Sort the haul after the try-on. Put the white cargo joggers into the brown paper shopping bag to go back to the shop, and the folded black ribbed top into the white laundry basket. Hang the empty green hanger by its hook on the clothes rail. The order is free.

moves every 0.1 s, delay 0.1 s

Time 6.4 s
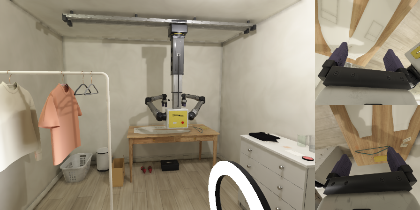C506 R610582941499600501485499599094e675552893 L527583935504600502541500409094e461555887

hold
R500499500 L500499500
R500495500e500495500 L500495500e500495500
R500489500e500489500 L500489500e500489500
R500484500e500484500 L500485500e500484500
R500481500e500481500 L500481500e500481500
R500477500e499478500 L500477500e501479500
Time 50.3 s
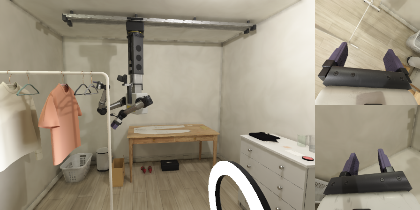C506 R291491768402479495519406527051e313578782 L379609671444577469452500588094e473537657

B499501482
B498501476
B498501470
B497501465
B497501460
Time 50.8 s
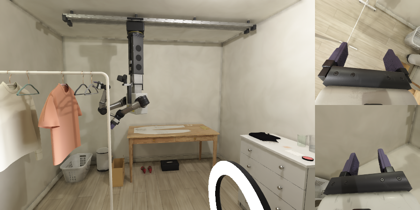C506 R289491778402479502521406525051e312578791 L370609674442577473459500591094e462537654

B497502455
B497502450
B496502446
B495501442
B494501437
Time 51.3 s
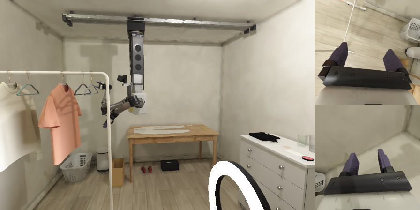C506 R290491803404479519525406521051e315578812 L350609687438577484476500597094e438537651

B494502434
B494502430
B493501427
B493500424
B492500422
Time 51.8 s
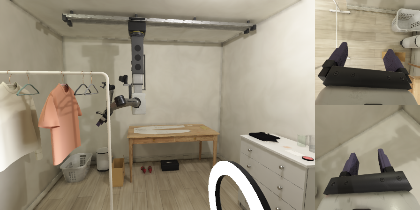C506 R298491839412479543530406514051e325578841 L327609711436577501501500600094e402537654

B492500420
B491499419
B491499417
B491498415
B491497414
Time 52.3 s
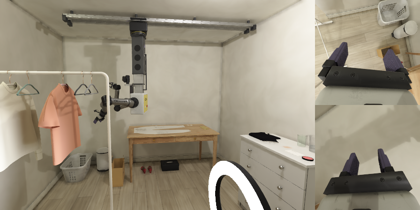C506 R321491879430479568533406504051e346578873 L309609748439577520532500595094e363537670

B491497415
B492497416
B492496416
B493495416
B493495418
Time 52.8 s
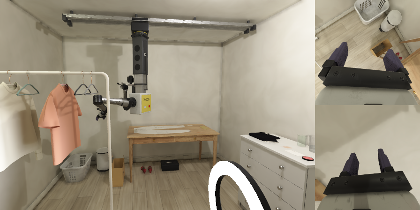C506 R356491913455479587532406493051e379578899 L303609792449577539560500580094e330537702

B493495420
B494495422
B495495424
B496495427
B496495430
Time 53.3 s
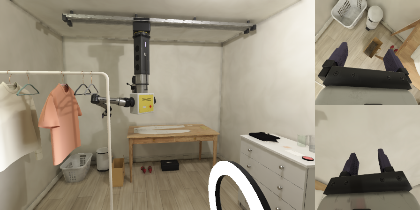C506 R398491934484479596529406484051e415578914 L311609835463577552582500558094e309537741

B497495434
B498496438
B497496442
B498496446
B499496450
